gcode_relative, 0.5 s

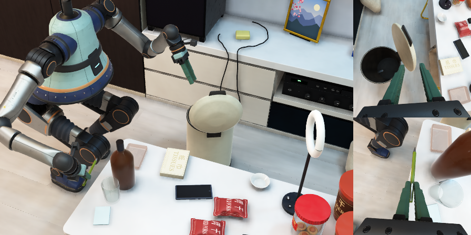R 315 -416 519, -5 50 -86, 98 18 5, 9. L 522 161 654, 52 -16 -84, 10 -97 24, 36. Camera 1120 -1350 1857, -31 69 -66, 92 40 -1

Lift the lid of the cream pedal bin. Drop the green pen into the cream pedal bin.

T1 G91 G1 X-14.4 Y111.6 Z27.6 A2.2 B-5.8 C4.8 S0.2
T2 G91 G1 X-66.6 Y-16.1 Z-24.8 A5.0 B-3.7 C-16.8 S39.2
